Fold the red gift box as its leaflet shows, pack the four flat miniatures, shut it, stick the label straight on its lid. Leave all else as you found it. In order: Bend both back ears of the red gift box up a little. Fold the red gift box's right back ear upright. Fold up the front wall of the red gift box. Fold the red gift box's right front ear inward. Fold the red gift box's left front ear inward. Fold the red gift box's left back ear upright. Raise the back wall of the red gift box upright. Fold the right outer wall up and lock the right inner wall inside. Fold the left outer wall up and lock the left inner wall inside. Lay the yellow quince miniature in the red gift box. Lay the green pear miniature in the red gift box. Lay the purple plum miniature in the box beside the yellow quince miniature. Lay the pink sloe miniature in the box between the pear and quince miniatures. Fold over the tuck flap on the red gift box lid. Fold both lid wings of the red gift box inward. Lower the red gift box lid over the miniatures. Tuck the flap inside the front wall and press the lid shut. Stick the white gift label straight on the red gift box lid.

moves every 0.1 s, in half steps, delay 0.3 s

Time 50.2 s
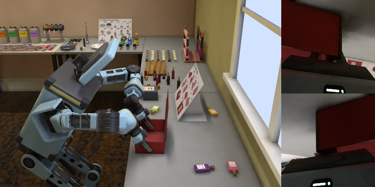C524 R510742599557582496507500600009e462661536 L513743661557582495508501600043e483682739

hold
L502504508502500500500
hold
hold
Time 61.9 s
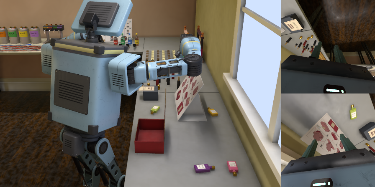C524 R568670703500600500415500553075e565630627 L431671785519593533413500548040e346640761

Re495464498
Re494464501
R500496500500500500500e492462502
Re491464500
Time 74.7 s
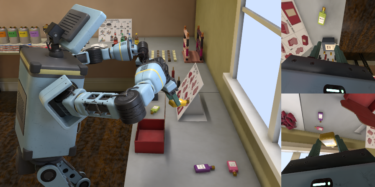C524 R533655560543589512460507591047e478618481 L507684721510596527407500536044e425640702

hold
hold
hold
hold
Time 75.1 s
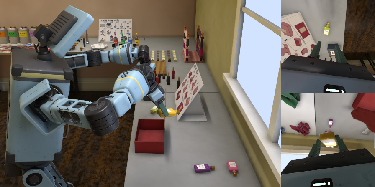C524 R523655544544589509467507594047e466619472 L509684707513596526410500543044e426640696

hold
hold
hold
hold
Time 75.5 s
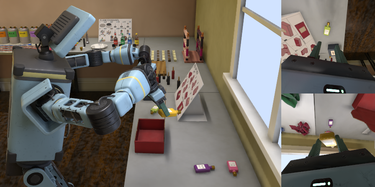C524 R525655545544589509466507594047e467619473 L509684708512596526410500543044e426640696

hold
hold
R500506500e504508502 L500506500
R502518501499500502500e512534502 L500522500499500502500e503514508
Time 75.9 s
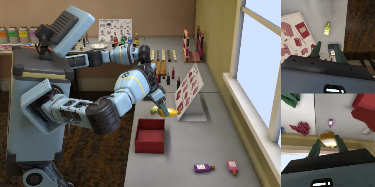C524 R525655545544589509466507594047e467619472 L509685708512596526410500543044e426640696

R502534501e519560503 L500540500e504528518
R502542501499500502500e520572501 L502544501499500502500e504540527
R502548501e520578501 L500548500e505548530
R500550500e516580499 L497550501e501550528
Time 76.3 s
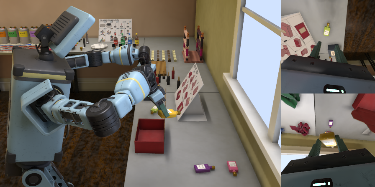C524 R525658545543590508466508594047e469626473 L509688708512596526410499543044e426644698

R500538500e512564499 L500536500e502542522
R500534500e511556501 L500534500e504540518
R500532500e511556501 L500534500e503540515
R500534500e509554500 L500532500e502538514
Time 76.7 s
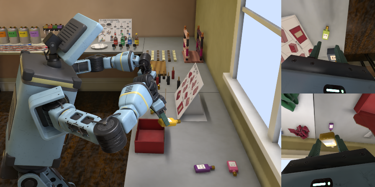C524 R525668545543590508466508594047e472639473 L509699708511596525410499543044e427652702

R500532500e508550502 L500528500e502536513
R498532499e508552502 L500534500e503538511
R500536500501500498500e506554501 L502534501e502540510
R500534500e508552502 L500534500e502540510
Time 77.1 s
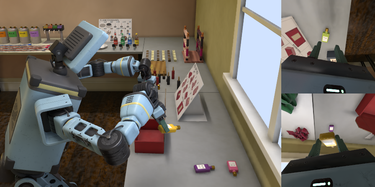C524 R525677545543590508466508594047e474651473 L509707708511596525410499543044e427661706

R500536500e507554504 L500534500501500498500e502538510
R499532502e507550504 L500534500e500536509
R500534500e505548503 L502532501e501536507
R500534500e505550503 L500534500e502538505
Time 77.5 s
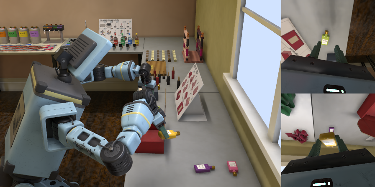C524 R525685545543590508466508594047e476666474 L509715708511596525410499543044e427672709

R500534500e505548503 L500532500e501532507
R500534500501500498500e507550504 L500532500e501532507
R498532499e508556506 L499532502e501538507
R498522499e511550510 L500520500501500498500e502530505
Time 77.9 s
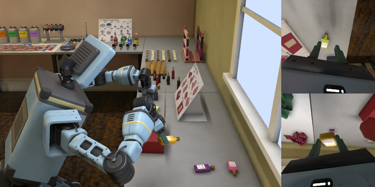C524 R525692545543590508466508594047e477674474 L509722708512596526410499543044e428678710

R500510500e509532509 L500508500e500512504
R500502500e504514505
hold
hold
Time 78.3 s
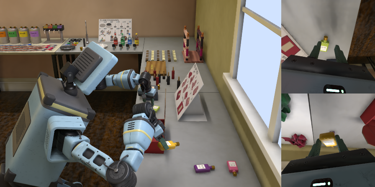C524 R524699545544589509466507594047e480687476 L509728708512596526410500543044e428686712

hold
R495500504 L504502502
R476496524500504500500 L511502508
R453490546499510502500e531486532 L519502515
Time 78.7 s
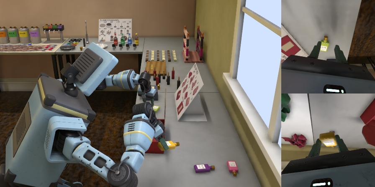C524 R524699545544589509466507594047e480687476 L509728708512596526410500543044e428686712

R438486562500512504500e538460547 L514502512
R428484573500512504500e544448559
R425486574500512504500e542440567
R427486575499514506500e538430574 Le500502500
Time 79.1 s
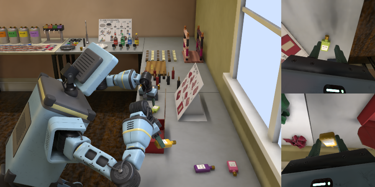C524 R517697552544590506471507595047e486683483 L512728710512596526410500543044e430685710

R431490579499516506500e533422587
R439496586499516506500e526422593
R452502592501516507500e514420598
R466512595501518507500e503420598
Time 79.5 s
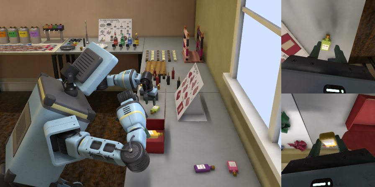C524 R501694569541591501481507598047e494668500 L512728710512596526410500543044e430685710

R487522597500518504500e498436598
R505530598500516504500e502470596
R522540595502516505500e505502593
R536544591502516505500
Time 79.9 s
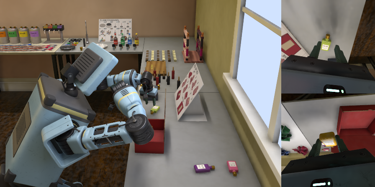C524 R492695587537593496492508599047e496655517 L512728710512596526410500543044e430685710

R542546588502514505500
R542546583500514504500
R536540573500512504500
R530532559501508503500
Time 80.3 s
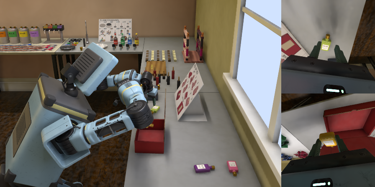C524 R497704610531594490506508599047e497654543 L512728710512596526410500543044e430685710

R519518533502504501500
R507506508
hold
hold
